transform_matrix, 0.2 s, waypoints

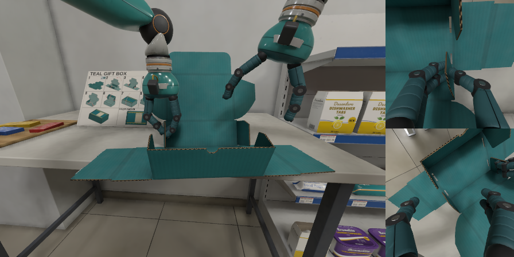R 526 -106 149, 12 27 -96, 34 89 30, 120, tips 0 -69 146, 12 68 147, -12 68 147. L 555 120 69, 2 0 -100, -5 100 0, 0, tips 0 5 143, 12 -12 149, -12 -6 144. Base. Head 5 18. Camera 195 8 190, 95 9 -30, 9 -100 0
right matrix: -0.933 0.338 0.122 0.526 0.359 0.893 0.270 -0.106 -0.017 0.296 -0.955 0.149; gripper: 0.120; thumb: 0.000 -0.069 0.146; index: 0.012 0.068 0.147; middle: -0.012 0.068 0.147
left matrix: -0.998 -0.051 0.024 0.555 -0.051 0.999 0.000 0.120 -0.024 -0.001 -1.000 0.069; gripper: 0.000; thumb: 0.000 0.005 0.143; index: 0.012 -0.012 0.149; middle: -0.012 -0.006 0.144
base: 0.000 0.000 0.000
head: 0.091 0.308

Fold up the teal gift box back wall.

right matrix: -0.833 0.529 0.164 0.529 0.548 0.747 0.376 -0.143 0.077 0.403 -0.912 0.150
left matrix: -0.999 -0.045 0.000 0.553 -0.045 0.999 0.005 0.121 0.000 0.005 -1.000 0.058; thumb: 0.000 -0.023 0.124; index: 0.012 0.019 0.131; middle: -0.012 0.016 0.132
